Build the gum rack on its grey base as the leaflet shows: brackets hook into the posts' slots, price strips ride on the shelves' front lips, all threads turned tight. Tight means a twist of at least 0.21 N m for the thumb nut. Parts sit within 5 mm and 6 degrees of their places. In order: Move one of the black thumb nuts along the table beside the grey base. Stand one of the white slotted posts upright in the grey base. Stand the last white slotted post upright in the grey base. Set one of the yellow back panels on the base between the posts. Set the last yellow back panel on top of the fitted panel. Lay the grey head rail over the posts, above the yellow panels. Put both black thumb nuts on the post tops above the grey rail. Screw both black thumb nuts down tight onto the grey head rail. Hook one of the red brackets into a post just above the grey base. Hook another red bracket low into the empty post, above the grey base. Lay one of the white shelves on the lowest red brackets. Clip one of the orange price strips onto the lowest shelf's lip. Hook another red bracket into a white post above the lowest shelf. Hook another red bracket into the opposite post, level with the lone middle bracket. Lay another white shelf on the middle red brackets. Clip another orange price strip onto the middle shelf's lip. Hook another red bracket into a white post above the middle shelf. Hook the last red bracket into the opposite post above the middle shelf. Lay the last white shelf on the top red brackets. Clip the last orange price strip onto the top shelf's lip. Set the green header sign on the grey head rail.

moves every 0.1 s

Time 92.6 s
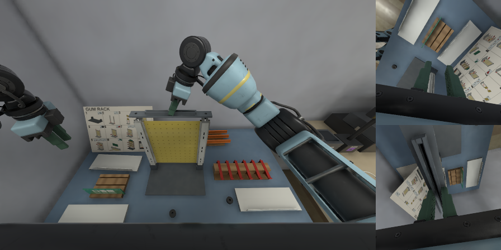C545 R484574343461592500500500400013e561562307 L396586315501600502461499592028e359560253 E500543

R500508500
R500511499
R500510500
R500508500
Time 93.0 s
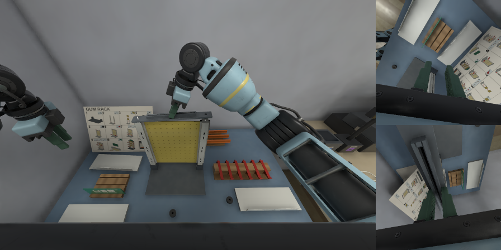C545 R484576343461592500500500400014e562563307 L396586316501600502461499592028e359561253 E500543

hold
R501509501499500500500
hold
hold
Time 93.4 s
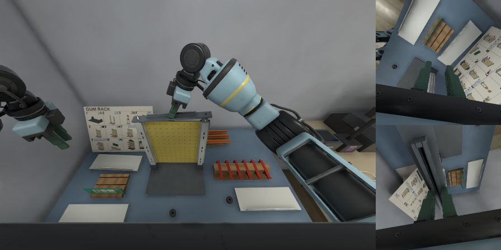C544 R484577343461592500501500400013e562564307 L396586316501600502461499592028e359561254 E500543

R500505500
R500501500
R500496500
R500491500500500500500
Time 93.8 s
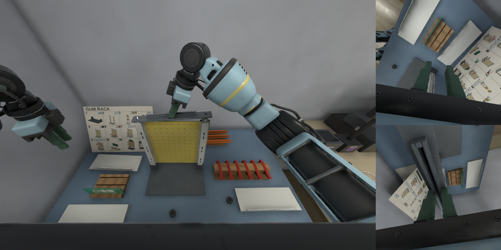C545 R484576343461592499500500400013e562563306 L396586315501600502461499592028e359561253 E500543

R500486500
R500485499
R500487500
R500491500
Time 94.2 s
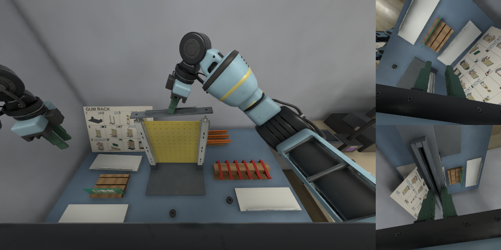C545 R484571343461592500501500400013e561560307 L396586316501600502461499592028e359560253 E500543

R500495500
hold
hold
hold
R501500500500500502500
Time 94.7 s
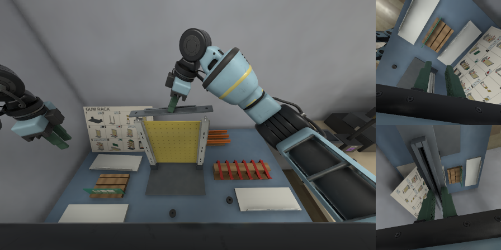C545 R484569343461592500501500400013e561559307 L396586316501600502461499592028e359560253 E500543

R502500500500500503500
R502501500500500504500
R501501499500500505500
R501504500499500504500
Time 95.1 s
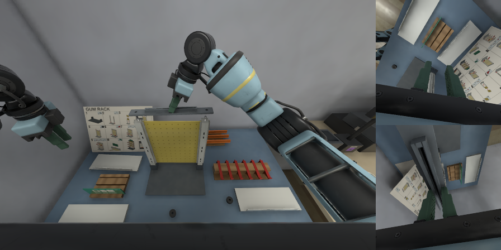C545 R484570343455590500501500400013e563562307 L396586316501600502461499592028e359560253 E500543

R501506500499500502500
R500508500500500501500
R500508500
R500507500
